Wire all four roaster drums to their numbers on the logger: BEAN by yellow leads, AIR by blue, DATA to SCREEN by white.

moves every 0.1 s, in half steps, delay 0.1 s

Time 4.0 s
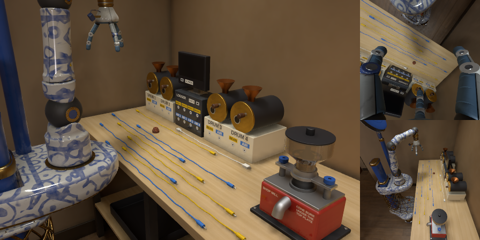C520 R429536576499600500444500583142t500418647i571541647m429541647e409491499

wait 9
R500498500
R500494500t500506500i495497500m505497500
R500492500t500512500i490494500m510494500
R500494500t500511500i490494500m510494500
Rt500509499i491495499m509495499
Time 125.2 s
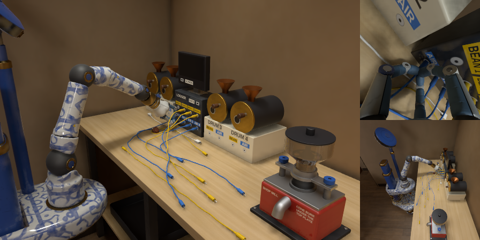C520 R491638639559570541577468444000t500490633i504502630m491505634e404562558

Rt500493499i510506502m495503498
Rt500492500i511506503m493503499
Rt500493501m492504501
Rt500497501m496502502
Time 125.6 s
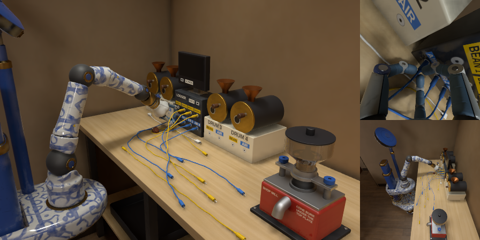C520 R491638639559570541577468444015t500483632i512507631m487508632e404561558

Rm499500501
Rt500501500
Rt500501500
hold
R499498497
R495494496t500497500i503502500m498502500
R484486487500496500500t500494500i505503500m495503500
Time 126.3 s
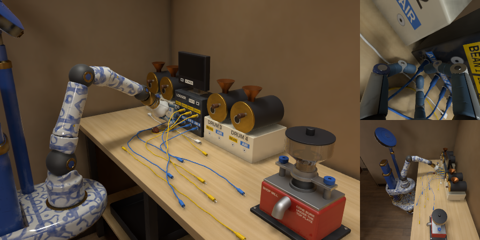C520 R491638639559570541577468444019t500483633i515508632m485508633e404561557

R471480475500492500500t500495500
R461472463500480500500
R454468453498468499500
R455468445496462498500
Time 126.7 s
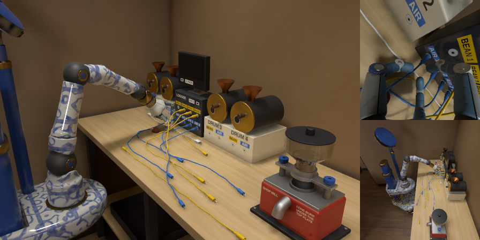C520 R485633634555569546581468450029t500477633i520511632m480511633e401558549

R458470444496460498500
R460470438496458498500
R459470431496454498500
R460468423496450498500
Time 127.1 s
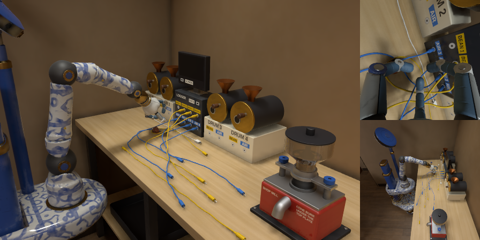C520 R476627621542570558591465475030t500477633i520511632m480511633e393554533

R462468413496446498500
R461472404496444498500
R461478400496444500500
R462486398494442500500
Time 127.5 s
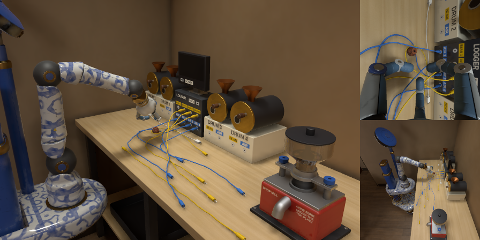C520 R468621606523571567593463507030t500477633i520511632m480511633e383553527

R464496397491442501500
R464506397491444501500
R463516401491444501500
R464526408491446501500
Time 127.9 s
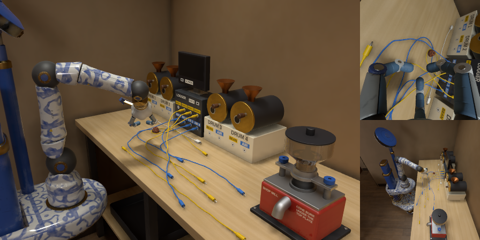C520 R457619581492574567578463550030t500477633i520511632m480511633e384553525

R467538422490450503500
R469546438490454503500
R474550459491460501500
R479552478493468501500
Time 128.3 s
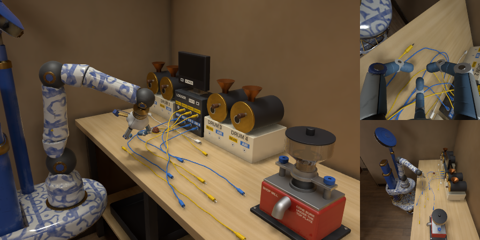C520 R450625565472577557558466574030t500477633i520511632m480511633e391553526

R485544494496482500500
R490534503497492501500
R494518504
R499508502
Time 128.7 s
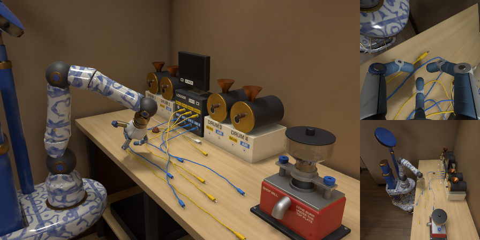C520 R445636561461578548542469585030t500477633i520511632m480511633e395554527

R500502500
hold
R500500500
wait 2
R491510511500498500500t500506500i496498500m505497500
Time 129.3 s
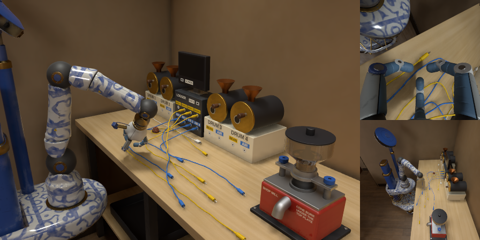C520 R445637561461579548542469585030t500477633i520511632m480511633e396554527

R481522525500496500500
R477526530500494500500t500506500i496498500
R480528527i496498500m504498500
R485528520500498500500t500501499i498499499m503498498
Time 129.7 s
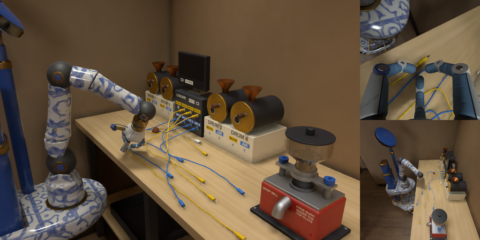C520 R442641566459579547540469586020t500483633i517510632m484509633e395554528

R491522511t500501500i499499500m502499500
R496514505t500504500i496498500m504498500
R499508502501500498500
R499508502t500504500i496498500m503497500
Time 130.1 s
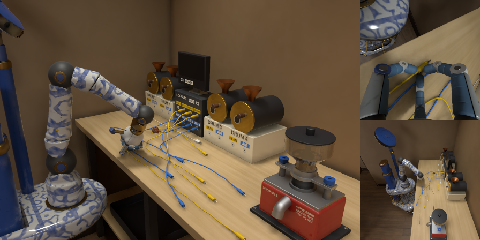C520 R440646568459579546539470587014t500485632i514508632m488508632e396554528

Rt500504500i496497500m503497500
R498508504t500504500i496497500m503497500
Rt500499500i500499500m500499500
Rt500503498i496498497m504496497
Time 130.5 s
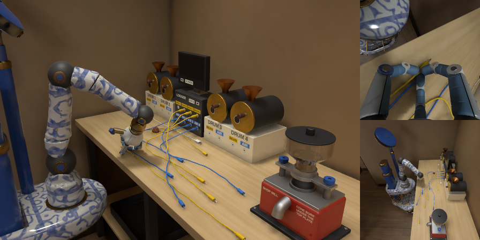C520 R439646568459579546539470587006t500489633i510506632m491507633e396554528

Ri495497497m505496496
R499508502t500504498i494497497
Rt500505498m506495496
Rt500505497i496498498m506495495
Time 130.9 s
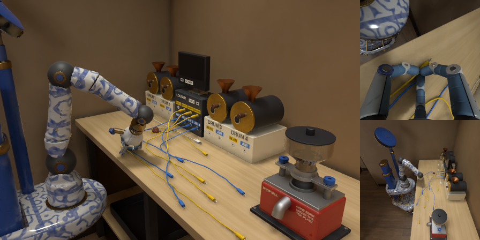C520 R439646568459579546539470587004t500489632i508504630m491507632e396554528

Rt500505497i497498499m507494495
R500504504t500506496i496498498m507493494
R500488504
R498470504t500507496i495497497m508493493
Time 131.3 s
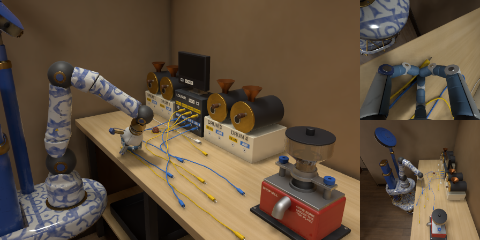C520 R440646568459579546539470587001t500490632i506503629m492507632e396554528

R500450504t500506497i495498498m508494494
R503438510t500505497i497498499m506494495
R505428524t500506496i496498498m507494494
R509424542i495497497m508493493
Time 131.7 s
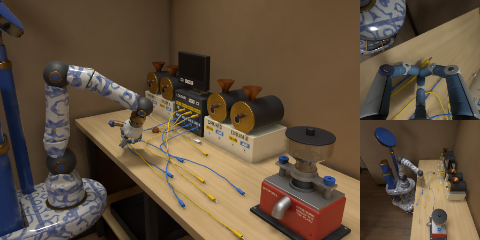C520 R440636570460579546539469587001t500491633i505503630m492507633e392553527

R516434571t500507495i494497496m509493492
R522454593t500508495i494496496m510492492
R519480586502514501500
R513496568504530500500
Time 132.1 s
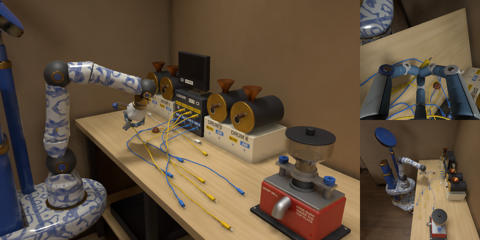C520 R443623584459579546538470587001t500491633i505503630m492507633e394554529

R511506558505542498500
R512510561505550498500
R512510565505556498500
R514510566505558498500
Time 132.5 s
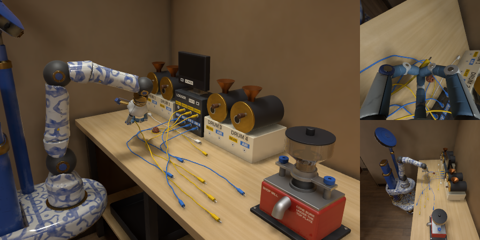C520 R446623599474578557561468572001t500491633i505503630m492506633e391553529

R516508567505560498500
R519504564507560499500
R532490550507558499500
R546476536507558499500
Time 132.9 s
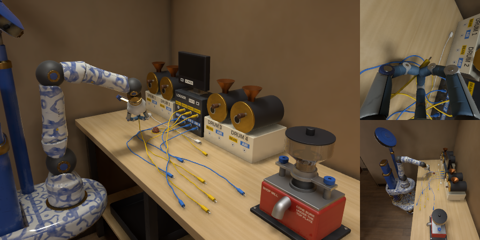C520 R451625613501576565585465539001t500491633i505503630m492506633e386553528

R554470531506560500500
R557472530506560500500
R560478533507560499500
R559486535507558499500
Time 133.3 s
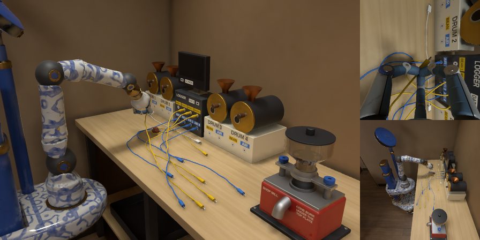C520 R462619620528574561594465499001t500491633i505503630m492506633e385553529

R558496537508556501500
R555504535508554501500
R549508533509548499500
R540510529507540499500
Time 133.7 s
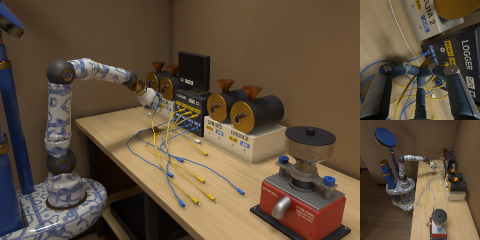C520 R475618628550573548586468460001t500491633i505503630m492506633e394554535

R532512522504524500500
R525512517503510499500
R518508509t500507495i494497496m509493492
R508504506t500506496i496498498m507494494
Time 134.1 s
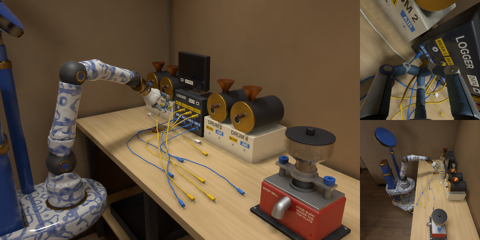C520 R482621632558571540577470444001t500491633i505503630m492506633e401556542

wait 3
R500500500
hold
hold
R506498507497502503500
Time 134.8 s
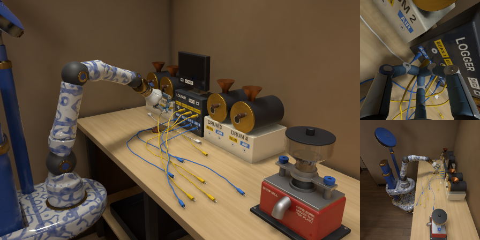C520 R483622633558571540576469443001t500491633i505503630m492506633e402557543

R512494513495504507500
R513494516494504508500
R512496513495504507500
R513500510
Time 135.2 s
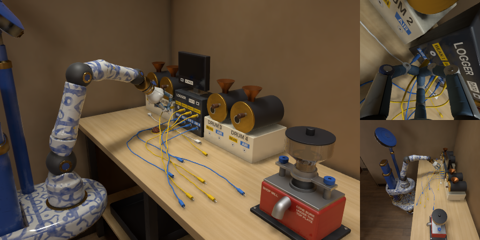C520 R485621635556574536576471442001t500491633i505503630m492506633e406558546

R513504505
R511506500500500500500
R509506499
R508506501
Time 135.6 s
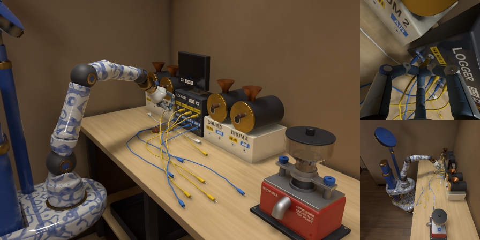C520 R488621637555576535576471442001t500491633i505503630m492506633e409560548

R507504503
R505500504
R505498504
R505498504
